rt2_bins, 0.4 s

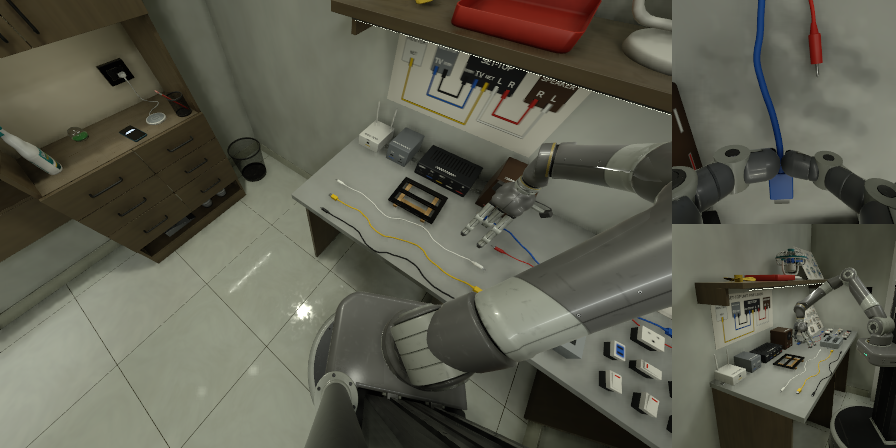R 517 -293 62, -3 2 -100, -78 62 3, 0, tips 0 -15 158, 30 111 168, 0 8 160, -30 112 167. Base. Camera 7 168 741, 51 9 -86, 18 -98 0

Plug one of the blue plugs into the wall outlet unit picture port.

0 128 128 130 128 128 128 255 128 128 128 128 124 130 128 128 128 128 130 126 128 128 128
